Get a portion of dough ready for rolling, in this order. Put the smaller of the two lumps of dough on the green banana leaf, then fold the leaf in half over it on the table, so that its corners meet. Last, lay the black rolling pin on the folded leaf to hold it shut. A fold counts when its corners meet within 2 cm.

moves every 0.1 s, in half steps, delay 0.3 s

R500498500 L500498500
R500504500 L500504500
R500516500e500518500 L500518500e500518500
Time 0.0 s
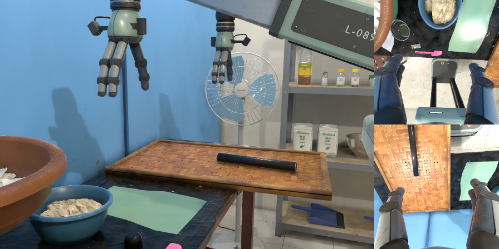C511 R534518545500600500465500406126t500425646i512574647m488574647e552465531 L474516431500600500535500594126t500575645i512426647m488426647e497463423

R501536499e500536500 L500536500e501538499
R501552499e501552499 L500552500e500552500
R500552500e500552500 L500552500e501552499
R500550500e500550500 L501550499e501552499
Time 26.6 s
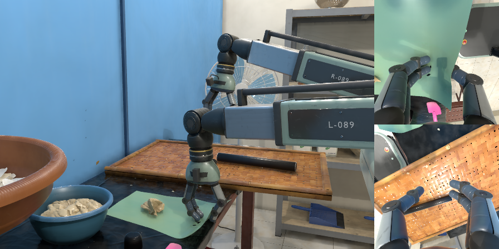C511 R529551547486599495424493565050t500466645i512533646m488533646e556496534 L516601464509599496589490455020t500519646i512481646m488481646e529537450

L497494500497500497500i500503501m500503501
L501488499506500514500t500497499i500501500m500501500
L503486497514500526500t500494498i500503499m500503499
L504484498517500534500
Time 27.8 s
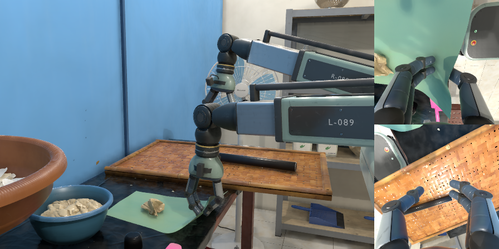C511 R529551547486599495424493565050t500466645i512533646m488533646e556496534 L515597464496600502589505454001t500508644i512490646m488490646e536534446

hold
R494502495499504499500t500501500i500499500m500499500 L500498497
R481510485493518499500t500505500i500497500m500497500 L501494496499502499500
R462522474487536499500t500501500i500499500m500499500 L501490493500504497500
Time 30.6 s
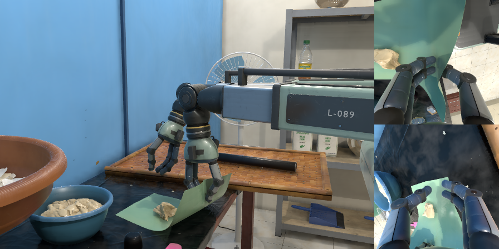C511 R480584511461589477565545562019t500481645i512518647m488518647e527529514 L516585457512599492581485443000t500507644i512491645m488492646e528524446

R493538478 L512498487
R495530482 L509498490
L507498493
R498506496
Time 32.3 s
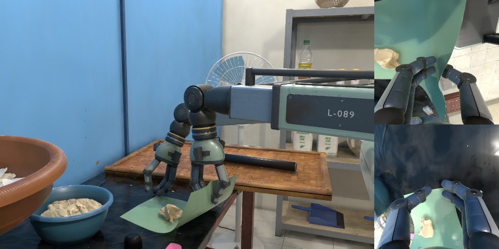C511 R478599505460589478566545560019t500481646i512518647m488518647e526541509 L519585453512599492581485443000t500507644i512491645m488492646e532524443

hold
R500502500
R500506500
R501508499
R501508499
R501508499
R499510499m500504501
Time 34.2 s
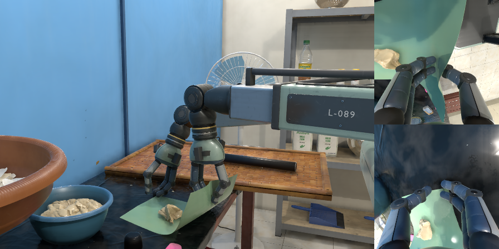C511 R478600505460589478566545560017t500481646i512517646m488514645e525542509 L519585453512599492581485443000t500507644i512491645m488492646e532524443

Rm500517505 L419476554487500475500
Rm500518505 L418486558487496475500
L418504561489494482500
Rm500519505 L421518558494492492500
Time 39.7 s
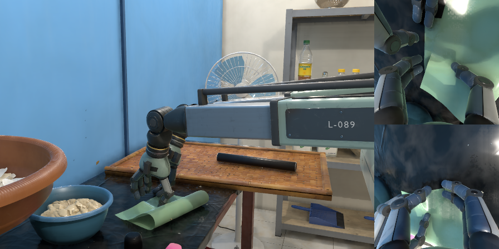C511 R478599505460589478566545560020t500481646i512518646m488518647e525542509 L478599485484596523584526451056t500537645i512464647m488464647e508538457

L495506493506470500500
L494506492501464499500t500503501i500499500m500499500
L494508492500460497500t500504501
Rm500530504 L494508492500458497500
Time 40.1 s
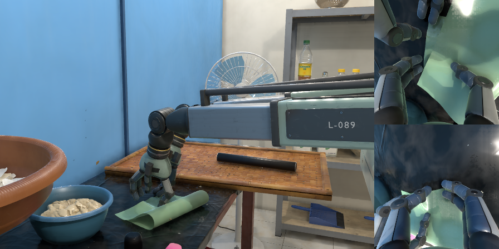C511 R478599505460589478566545560020t500481646i512518646m488518647e525542509 L478599484481595524588528462056t500537645i512464647m488463647e509538455

L495508490501456496500
L495508490501456496500t500505500i500499500m500499500
L497508489501456496500
L497508489501458496500t500505500
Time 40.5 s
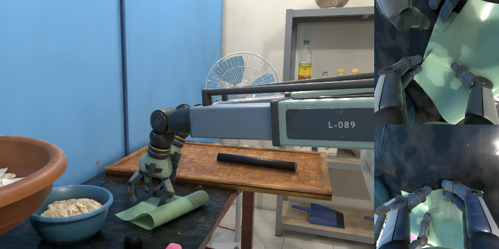C511 R478599505460589478566545560020t500481646i512518646m488518647e525542509 L477599482478595520595526484057t500537646i512463646m488463647e510538456

L499508489498458496500t500505500i500499500m500499500
L499506489496456496500t500506501
L501506490494456497500i500499500
L501506490494454497500
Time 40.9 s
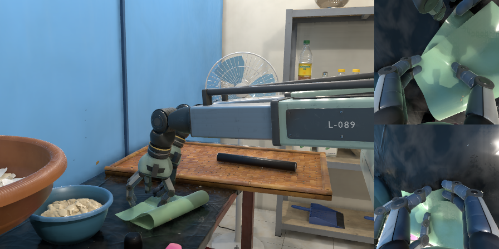C511 R478599505460589478566545560020t500481646i512518646m488518647e525542509 L477599480477596514597522510058t500538645i512463646m488462647e510538456

L504506490497456497500
L504506490497456497500
L505506491497458497500
L504506493496460496500
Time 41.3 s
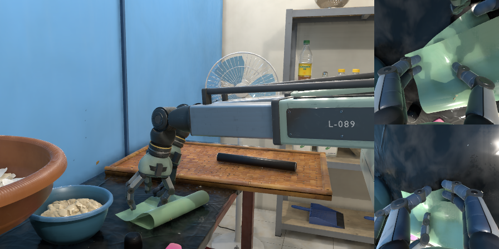C511 R478599505460589478566545560020t500481646i512518646m488518647e525542509 L477599477477597506591520536061t500540645i512462646m488462647e510537459

Rm500529504 L505506494497460497500
L505506494497462497500
L505508494499470499500
L501508496499480499500
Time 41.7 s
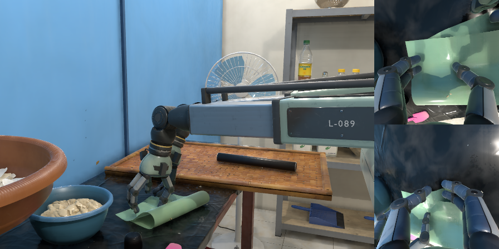C511 R478599505460589478566545560020t500481646i512518646m488518647e525542509 L478599475479598498580518558061t500540646i512462646m488462647e510537461

L500508497499486499500
L500508497499488499500
Lt500503500
hold
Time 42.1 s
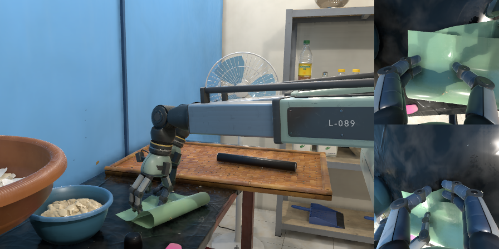C511 R478599505460589478566545560020t500481646i512518646m488518647e525542509 L479600474481598494567517572061t500540646i512462646m488462647e509537462

L499506501
hold
Lt500503501
Rm500529505
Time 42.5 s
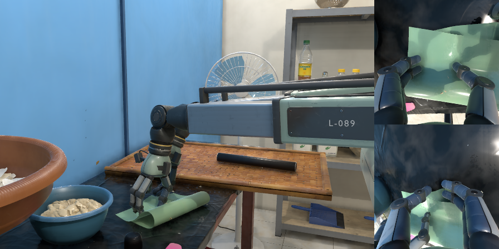C511 R478599505460589478566545560020t500481646i512518646m488518647e525542509 L479600474483598494564516575061t500540645i512462646m488462647e509537462

R500510500 Lt500503501
R500506500m500528505
R501498499
R501492499t500497500i500503500m500528502
R504484498501500499500
R508482500501502496500t500495500i500505500m500524499
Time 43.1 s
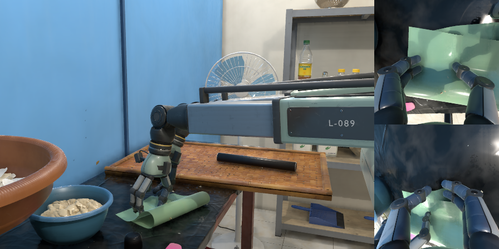C511 R478599505460589478566545560021t500481646i512518646m488521648e525541509 L479600474483598493564516575061t500540646i512462646m488462647e509537462

R508484500502508491500m500516499 Lt500501500
R507488498501514487500t500495500i500505500m500509498
R504492496499516483500m500490498
R507496495499518480500t500503499i500499500m500506498
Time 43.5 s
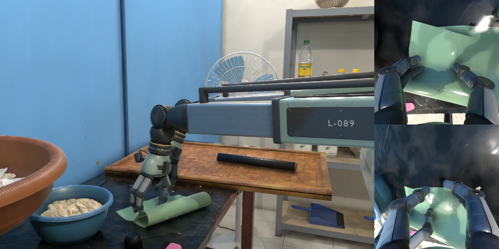C511 R479596505462590479568543560038t500478646i512521646m488543650e526538508 L479600474483598494564516575062t500541646i512462646m488462647e509537462

R507498495500518482500t500508498i500496499m500503499 Lt500500501
R507498495500518482500t500493500i500506500m500488499
R505498494500516482500m500483499 Lt500499501
R505498494499516480500t500487501i500511501m500487499
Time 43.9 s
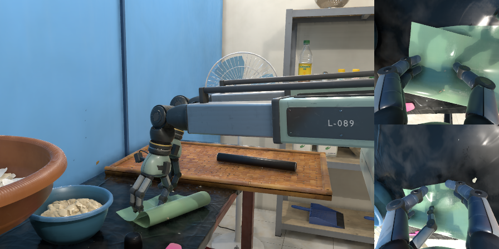C511 R481595504469593482578535552042t500476645i512524646m488545648e523535507 L479600474483598494564516575062t500541645i512462646m488462647e509537462

R507500495499516480500 Lt500499500
R507500495499518480500t500494500i500507500m500503500
R507500495500518482500m500503500
R505498497500518482500t500494500i500506500m500505500 Lt500499500
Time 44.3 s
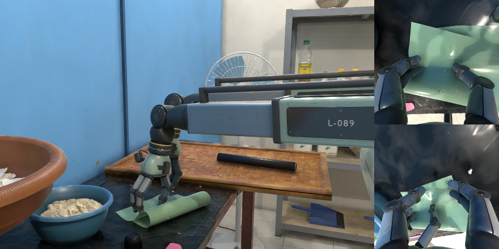C511 R482594503479597485586526543047t500468645i512531647m488533647e519534504 L479600474483598494564516575061t500541646i512462646m488462647e509537462

R507498495500516482500i500504500
R505500494499516480500t500494500i500505500m500505500
R505500494499516480500t500496500m500504500
R505500497500518482500t500495500i500505500m500506500
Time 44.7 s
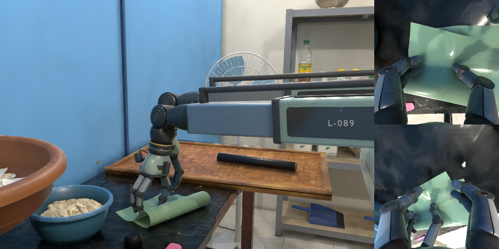C511 R484594503489598487593515533058t500462645i512537647m488537647e515533503 L479600474483598494564516575061t500540646i512462646m488462647e509537463

R505498497500518482500i500504500m500504500 Lt500499500
R507498495499518480500t500495500i500506500m500506500
R505500494499516480500t500496500m500504500
R504500496500516482500t500495500i500505500m500505500
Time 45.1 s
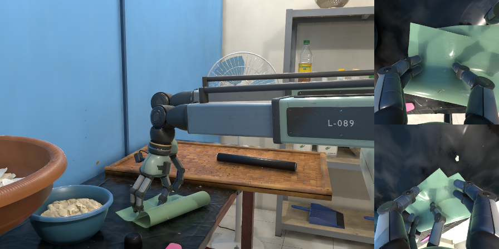C511 R485595502499599487597504522068t500457645i512542647m488542647e510532502 L479600474483598494564516575061t500540645i512462646m488462647e509537463

R504502493502512486500m500503500
R505504488501508490500t500497500i500503500m500503500
R504506487
R501504487
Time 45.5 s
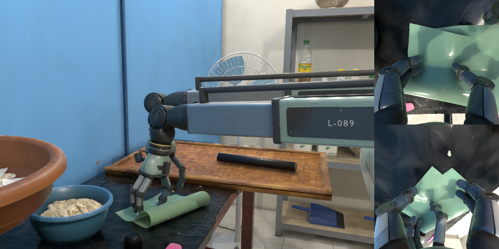C511 R486595501509599487599492512078t500452645i512547647m488547647e505533502 L479600474483598494564516575060t500540645i512462646m488462647e509537463

hold
Lt500500501
R500500500
hold
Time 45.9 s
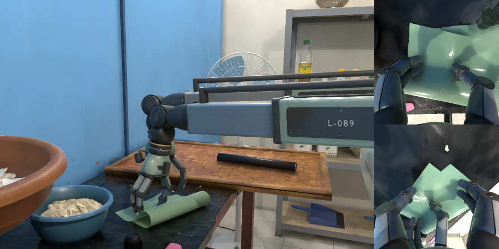C511 R487596499512598487599489510082t500450645i512549647m488549647e504534500 L479600474483598494564516575060t500540645i512462646m488462647e509537463

hold
hold
hold
R499500501
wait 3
R500504500500498497500
R501510501500498494500
R501516501498498493500
R501516501500498492500
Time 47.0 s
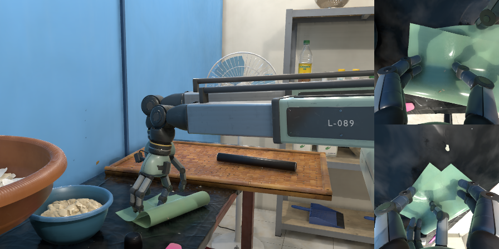C511 R487596499512598487599489510082t500450645i512549647m488549647e504534500 L479600474483598494564516575060t500540646i512462646m488462647e509537462

R500514500
R500510500
R500508500 Lt500501500
R500508500
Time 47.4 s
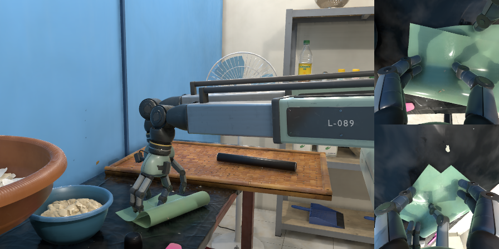C511 R487598499516598486598485511082t500450645i512549647m488549647e501536501 L479600474483598494564516575060t500540646i512462646m488462647e509537462

hold
hold
L499502499500500500500
L500498500
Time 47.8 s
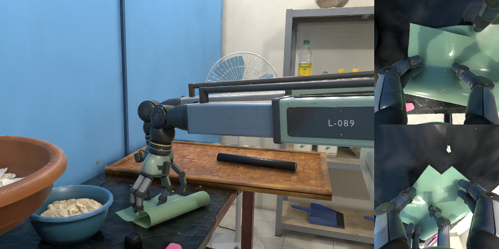C511 R487599499517598487598485511081t500450645i512549647m488549647e501538501 L479600474483598494564516575061t500540646i512462646m488462647e509537463

L499492501
Rt500498501 L500488503500500500500
L496488507
L495494512t500499500
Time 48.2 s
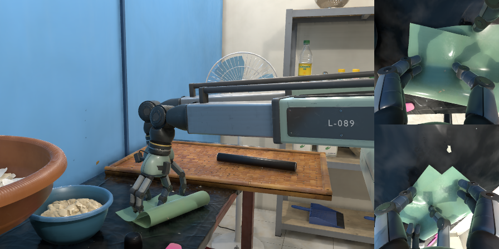C511 R487600499516598487598485511081t500451645i512549647m488549647e501538501 L479600474483598494564515575061t500540646i512462646m488462647e509537462

Rt500498500 L493502510
L496510507
Rt500497500 L497512503
L499512501
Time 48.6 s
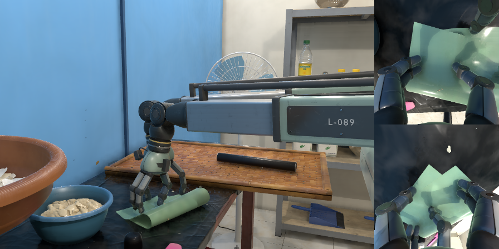C511 R487599499516598487598485511081t500450646i512549647m488549647e501537501 L479598475483598494564515575061t500540646i512462646m488462647e508536463

hold
Lt500501500
hold
hold
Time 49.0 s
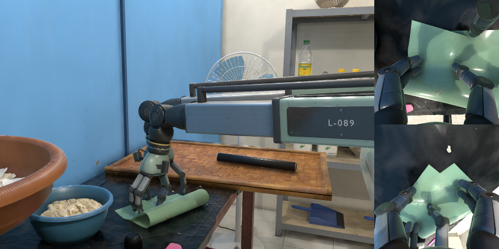C511 R487599499516598487598485511082t500450646i512549647m488549647e501537501 L478600476483598494564515575060t500539646i512462646m488462647e508537464

R500508500499500501500
R503510500496500507500 L499506499t500502500
R503512500496500510500t500497500
R503512500498500511500
R500512500498500511500
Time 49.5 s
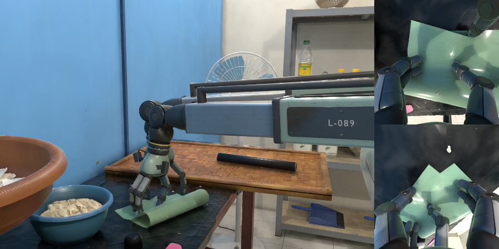C511 R487600499515598486598487512082t500450646i512549647m488549647e502537501 L478600476483598495564515575060t500539645i512462646m488462647e508537464

R500512500498500509500 L500506500t500502501
R500510500499500504500
R499508499500498503500t500499500i500499500
R497508500500494500500t500507500i500494500m500495500 L500506497499494501500t500503501
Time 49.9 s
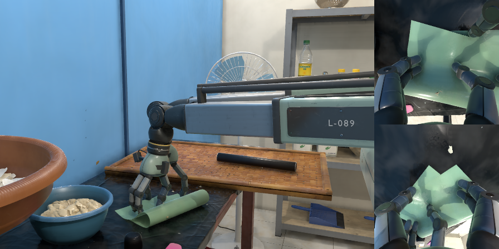C511 R488601499506599484599496512082t500450646i512549647m488549647e507538502 L478600476483598495564515576060t500539645i512462646m488462647e508537464

R495508503500490500500t500516499i500488500m500489499 L503506497499488501500
R493506505500488500500t500526497i500480499m500481499 L503506497499484501500
R493508505500486500500t500532494i500474497m500477497 L503506497497482500500
R492508503499484499500t500526494i500476497m500480497 L503506497497482500500t500503501
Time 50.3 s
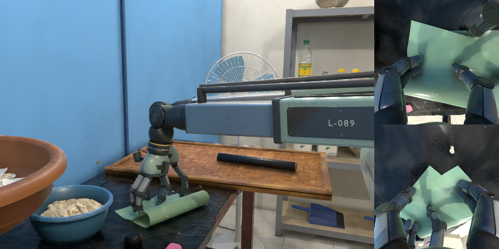C511 R487601499505599484599498514081t500450645i512549646m488548647e509538502 L479600476483598495562515577060t500539645i512462646m488462647e508537464

R490506502499484499500t500514497i500481498 L505508497497482500500
R489504501500486500500t500499501i500494500m500498500 L505508497499482501500t500504501
R492502500499486501500t500488504i500504502m500506502 L505508497499482501500
R492502500499484501500t500475505i500517503m500519503 L505506497497482500500
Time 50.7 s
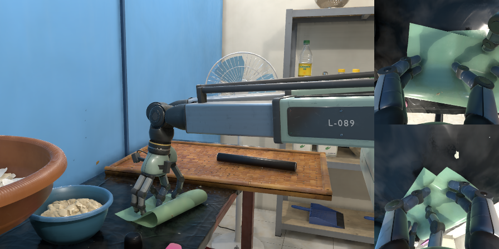C511 R486602501507599485597497522026t500482640i512527644m488524644e506539503 L479600476484598493554515583059t500539646i512462646m488462647e508537464

R490504502500486500500t500478504i500518503 L505508497497482500500t500505500
R493504502500490500500t500481502i500519502m500513501
Rt500484501i500516501m500508500 Lt500505500
Rt500486501i500513501m500505500
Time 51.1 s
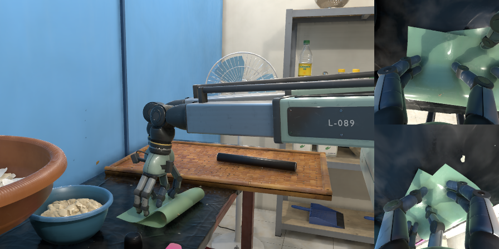C511 R485601501508599485595497531042t500471644i512529645m488531646e504539503 L480600475485599491544514589060t500539646i512462646m488462647e508537465

Rt500487501m500504500
Rm500503500
Ri500504500 Lt500504501
Rt500501500i500499500m500498500
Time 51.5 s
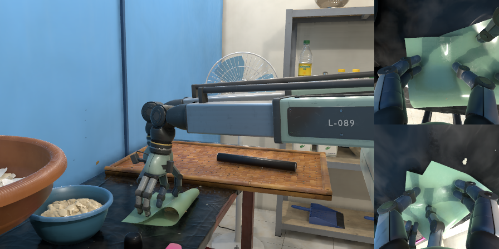C511 R484601501508599485594497534068t500458645i512545647m488541646e503538503 L480600475485598491541514590061t500540645i512462646m488462647e509537465

Rt500510499i500493500m500492500
R499502499t500518498i500487499m500486499
R499496501t500525495i500480498m500481497
R496488502t500523494i500477497m500481496
R493480502500498503500t500515496 Lt500503501
R486480501498490511500t500502500i500495499m500497500
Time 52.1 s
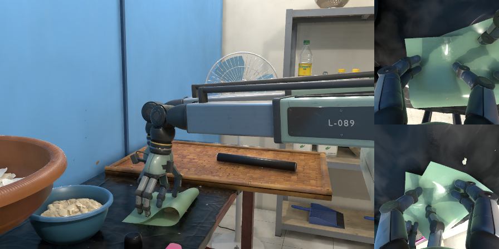C511 R484601501509599485594497534051t500468644i512540646m488534646e503538503 L480600475485599491541514590061t500540645i512462646m488462647e509537465

R480482498495482520500t500489504i500505502m500507503
R476486497494478524500t500481506i500510503m500513504
R473488494493476526500t500486504i500507502m500509502
R471490493493476526500i500503501m500505501
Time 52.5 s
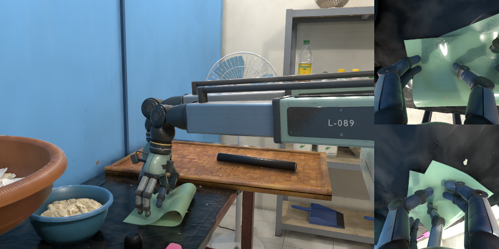C511 R483598501505599485593501538019t500485641i512522644m488520643e503536503 L480600475485599491541514590061t500540646i512462646m488462647e509537465

R471492493494476527500t500500501m500500501
R473494492494476527500t500506499i500496500m500495500 L500506500
R473496492493478526500t500504500m500496500 L500506500496498502500
R474496490493478526500t500501500i500498500m500499500
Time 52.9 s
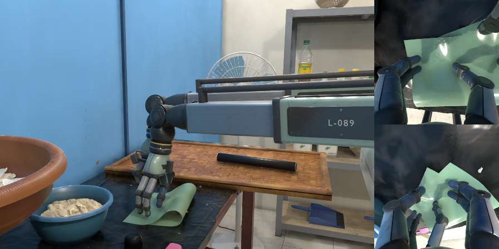C511 R477596500492598480584517551044t500469645i512530646m488530646e506535504 L481600475485599491541514590061t500540646i512462646m488462647e509537465

R475498489494480524500t500508498i500493498m500493498
R479500487496480523500t500504500i500496500m500496500
R479502487494480522500t500507498i500495499m500494499 Lt500503500
R479502487494480522500t500515495i500488497m500488497 L500506500497500503500
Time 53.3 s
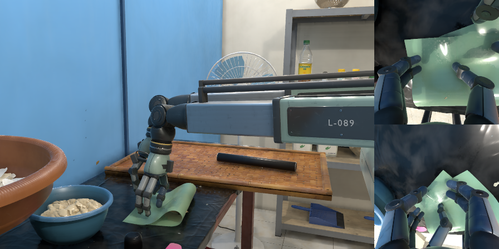C511 R472595498479594474572532561037t500473645i512527646m488527647e508535506 L481600475485598490540515590061t500540646i512462646m488462647e509537465

R478504488494482522500t500503501i500497501m500496501
R481502488495484520500i500498501m500498501
R484502491497488516500t500497502i500501501m500501501
R491500495498492509500t500507498i500494498m500494498
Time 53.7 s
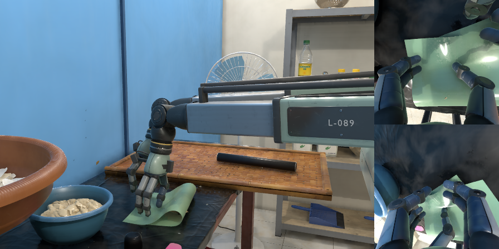C511 R468596496470590468559544568016t500484642i512518645m488517645e510538507 L481600475485598490540515590061t500540645i512462646m488462647e509537465

Rt500499501i500499501m500500501 Lt500502501
hold
hold
Ri500501500m500502500
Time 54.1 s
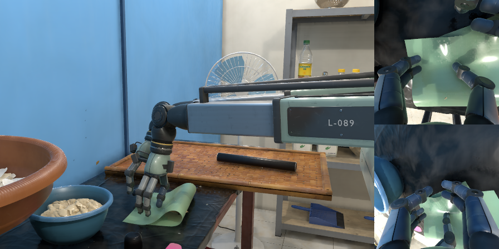C511 R466596494465587464550550571013t500486644i512516645m488515645e510540508 L481600475484598490540515590061t500540645i512462646m488462647e509537465

R500500500t500499500
R501506499
R501512499
R500518497
R500518497
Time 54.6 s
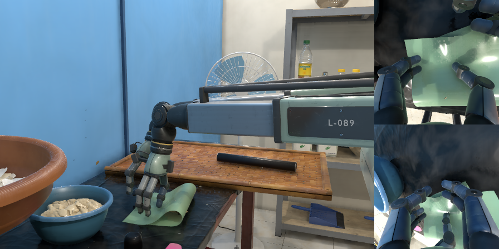C511 R466596494465586464549550571019t500481646i512518646m488518647e510540508 L481600475484598490540515590061t500540646i512462646m488462647e509537465

R500516500
R500512500
R500508500
R500508500m500502501
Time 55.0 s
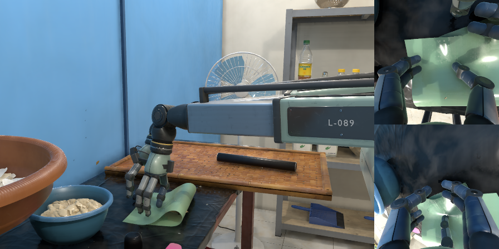C511 R466599494465586464549550571020t500481646i512518646m488518646e510543507 L481600475484598490540515590061t500540646i512462646m488462647e509537465

R501506501500502500500m500503502
R503506503500504500500m500504502
R503504505500506500500i500502501m500506503 Lt500503500
R505504507500508500500m500507503
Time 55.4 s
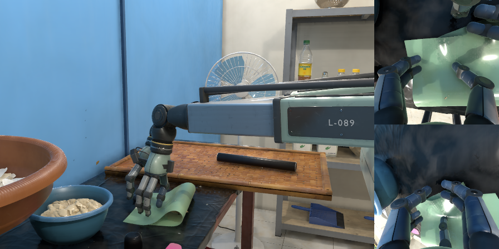C511 R466600494465586464550550571017t500481646i512517646m488515645e510544508 L481600475484598490540515590060t500540646i512462646m488462647e509537465

R506504508500508500500m500508503
R508504509500508500500i500503501m500509503
R508504509500508500500m500510503
R509504508500508500500i500504502m500511503
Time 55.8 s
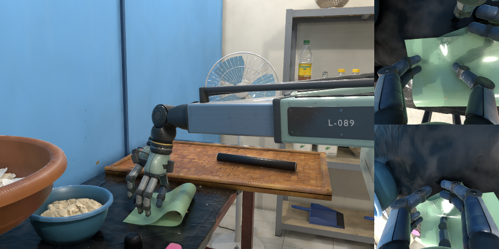C511 R466600495464586465552550569016t500481646i512516646m488513645e512544508 L481600475484598490540515590061t500540645i512462646m488462647e509537465

R507504507500508500500m500512503 Lt500501501
R506506505m500513503
R504506504500504500500i500504501m500513503
Rm500513503
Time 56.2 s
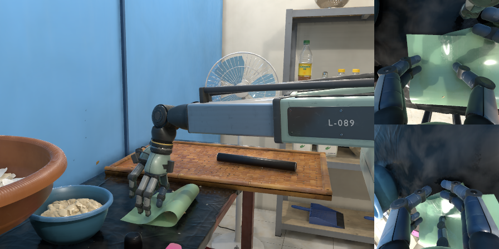C511 R468600496462586467555550566017t500481646i512517646m488514646e514544508 L481600475484598490540515590061t500541645i512462646m488462647e509537465

Rm500514504
Ri500504501
Ri500504501m500514504 Lt500501500
Rm500515504
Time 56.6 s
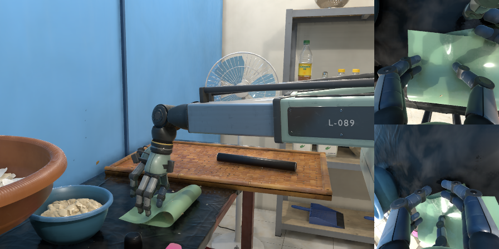C511 R468600497461586468557550565018t500481646i512518647m488516646e515544508 L481600475484598490540515590061t500540646i512462646m488462647e509537465

hold
Rm500516504 L499506499497498500500
R501506499503500503500 L499508499501496496500
R501506499506502505500 L497510497505494488500
R501506499506504508500m500517503 L496510496508494485500
R501508499506504508500i500502500 L496510496509494484500t500501501
L497510497508496485500
L496510499505498488500
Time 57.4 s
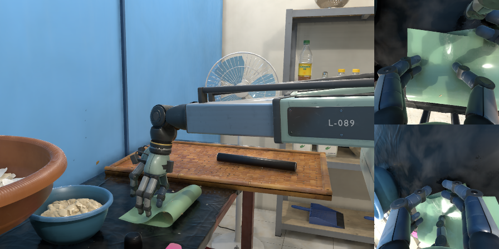C511 R468600497459586469556550566020t500481646i512519647m488516646e516543507 L481600475487599492538513591061t500540645i512462646m488462647e508537464

Ri500498500m500517504 L496508499504500490500
L497508497503500494500
R501508501i500497499
R501508501500502500500m500518504
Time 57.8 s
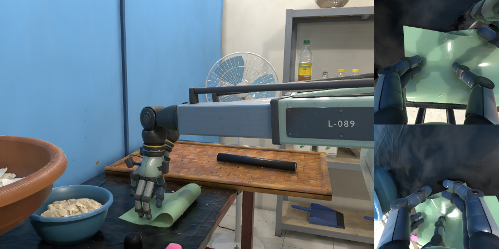C511 R468599497456585472556550566021t500481646i512521647m488517646e518544505 L481601475497600497537504593061t500540646i512462646m488462647e502537462

R503508503 Lm500499500
R504510504500504500500
R507510507500506500500
R507508507500506500500
